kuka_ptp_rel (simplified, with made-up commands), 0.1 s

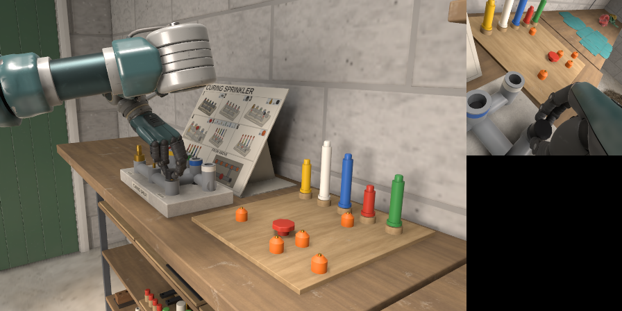R joints 25 101 -32 116 -101 116 -15, 287 -515 89, 4 -13 -99, -82 -57 4, 21, tips 16 29 124, 24 65 125, 6 66 125, -10 43 56, -22 42 51. Torso joints 626. Base. Camera -563 -398 322, 93 -29 -23, -30 -95 0

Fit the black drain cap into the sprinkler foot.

PTP_REL {A1 -5.02, A2 0.64, A3 4.30, A4 -2.18, A5 3.43, A6 -0.31, A7 3.29}
GRIP(6.6)
